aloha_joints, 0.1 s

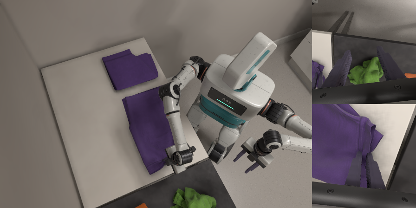R joints 115 2 -126 68 -62 85 -97, 525 -98 818, -1 -29 -96, 50 83 -26, 11. L joints 145 53 -109 115 -59 92 -135, 382 217 1001, 20 -5 -98, 25 97 0, 59. Torso joints 205. Base. Camera 925 12 2243, -41 -22 -89, -56 82 6
[2.524, 0.925, -1.905, 2.014, -1.031, 1.600, -2.351, 0.46, 2.012, 0.040, -2.203, 1.194, -1.074, 1.479, -1.685, 0.09, 0.205, 0.000, 0.000, 0.000]

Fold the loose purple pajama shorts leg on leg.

[2.525, 0.925, -1.905, 2.014, -1.031, 1.600, -2.351, 0.46, 2.043, 0.065, -2.191, 1.224, -1.069, 1.491, -1.683, 0.04, 0.205, 0.000, 0.000, 0.000]
